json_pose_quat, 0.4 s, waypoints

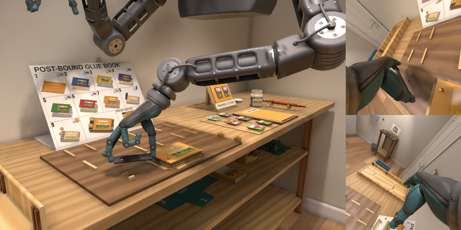R 506 -214 432, 0 0 -100, 100 0 0, 96, tips 15 -12 123, 21 106 124, 4 106 125, -13 107 122. L 464 75 62, 8 14 -99, -80 60 2, 96, tips 20 -5 126, 23 -125 114, 3 -111 125, -10 -40 66. Base. Camera 883 596 333, -71 -67 -24, -69 73 0
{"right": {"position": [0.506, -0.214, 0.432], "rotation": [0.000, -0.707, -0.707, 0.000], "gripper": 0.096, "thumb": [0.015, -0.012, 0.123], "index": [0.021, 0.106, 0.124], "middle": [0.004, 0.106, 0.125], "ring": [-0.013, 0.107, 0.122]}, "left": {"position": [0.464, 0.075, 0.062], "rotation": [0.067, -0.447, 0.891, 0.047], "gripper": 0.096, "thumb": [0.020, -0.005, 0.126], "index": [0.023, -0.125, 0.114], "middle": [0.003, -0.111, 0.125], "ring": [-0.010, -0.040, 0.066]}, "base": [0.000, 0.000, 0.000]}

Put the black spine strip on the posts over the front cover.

{"left": {"position": [0.418, 0.082, 0.068], "rotation": [0.163, -0.159, 0.972, 0.049], "gripper": 0.084, "thumb": [0.020, -0.011, 0.126], "index": [0.024, -0.128, 0.112], "middle": [0.004, -0.105, 0.127]}}
